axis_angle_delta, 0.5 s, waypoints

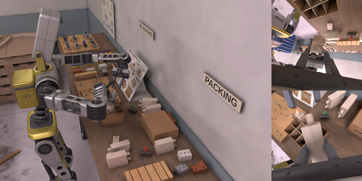R 402 -66 208, 37 47 -80, 78 -63 -1, 40. L 457 2 271, -51 -62 -60, 77 -64 0, 40. Base. Camera 110 -1416 1136, 27 81 -53, 95 -32 0

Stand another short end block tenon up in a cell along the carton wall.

right position: 0.0 0.0 0.0; gripper: 2.9
left position: -1.6 -2.2 -2.1
base: 0.0 0.0 0.0
